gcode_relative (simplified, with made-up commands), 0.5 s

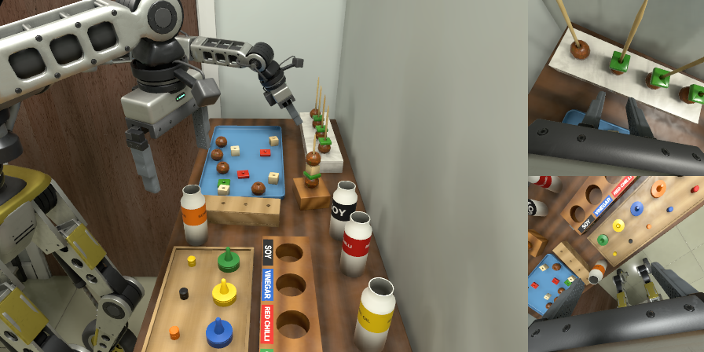R 497 -100 261, 1 9 -100, -24 -97 -9, 110. L 567 506 80, 47 21 -86, 40 -91 0, 35. Base. Camera 743 -558 551, -21 82 -53, 97 25 0

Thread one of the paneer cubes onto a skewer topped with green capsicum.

T2 G91 G1 X-53.8 Y-39.2 Z-15.4 A-2.6 B5.7 C5.0 S34.9
